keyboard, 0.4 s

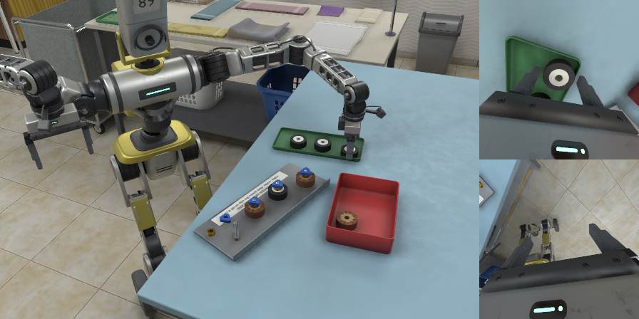R -452 610 885, 0 100 0, -89 0 -45, 110. L 326 862 1228, 0 100 0, -23 0 -97, 74. Base. Camera 891, -3 59 81, 100 5 0

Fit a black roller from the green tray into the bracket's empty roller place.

L> f1 x40
